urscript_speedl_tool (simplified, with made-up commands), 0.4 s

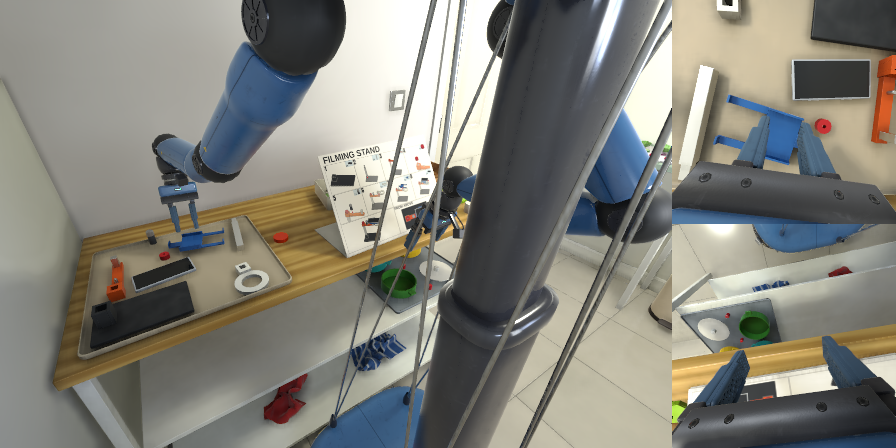R 245 496 766, -18 94 30, -86 0 -51, 94. L -438 450 785, 12 94 -32, -90 -3 -43, 37. Base. Camera 538, -1 50 87, 100 1 0

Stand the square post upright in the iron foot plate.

right: speedl(in_tool([0.000, 0.000, 0.000, 0.00, 0.00, 0.00]), a=5)
right: rq_move(0)
left: speedl(in_tool([-0.002, -0.008, -0.001, 0.00, 0.00, 0.00]), a=5)
left: rq_move(154)
set_base([0.000, -0.004, -0.002])
